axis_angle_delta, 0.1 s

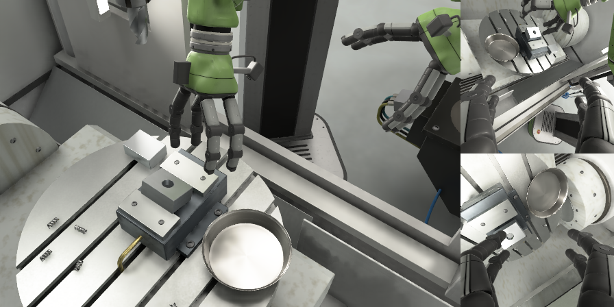R 625 -340 189, 51 -17 -84, 82 39 42, 97, tips 18 -56 147, 18 56 147, -18 56 147, -18 -56 147. L 583 -67 254, -12 -71 -69, -91 -20 36, 126, tips 18 74 147, 18 -74 147, -18 -74 147, -18 74 147. Camera 1076 -372 742, -62 10 -78, 16 99 1

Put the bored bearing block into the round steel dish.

right position: -1.5 -3.1 -2.9; rotation: -0.79 0.37 0.50 19.1; gripper: 9.8; thumb: 0.0 0.0 0.0; index: 0.0 0.1 0.0; middle: 0.0 0.1 0.0; ring: 0.0 -0.1 0.0
left position: 0.0 0.0 0.0; rotation: -0.60 -0.78 0.15 0.1
